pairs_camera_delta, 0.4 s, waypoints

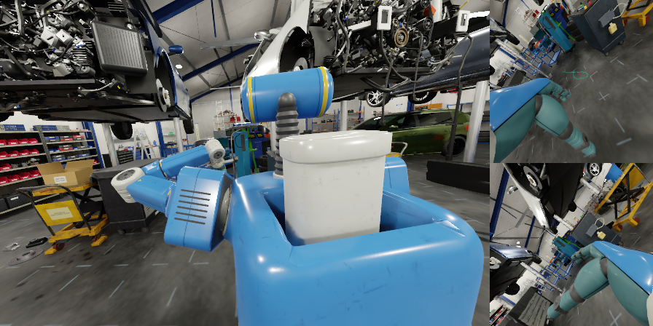R 225 309 886, -82 -19 54, 57 -21 79, 96, tips 15 -12 123, 21 105 124, 4 107 125. L -109 114 838, 8 98 20, 13 18 -97, 96, tips 15 12 123, 21 -106 124, 4 -106 125. Base. Camera 494, -9 -98 -20

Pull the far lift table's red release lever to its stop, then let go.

R: position x=+0 y=+0 z=+0 rotation rx=+0.0 ry=+0.0 rz=-0.1 thumb thumb_x=+0 thumb_y=+0 thumb_z=+0 index index_x=+0 index_y=+0 index_z=+0 middle middle_x=+0 middle_y=+0 middle_z=+0 | L: position x=+0 y=+0 z=+0 rotation rx=+0.1 ry=+0.0 rz=+0.0 | base forward=+37 left=+123 turn_left=+0.0
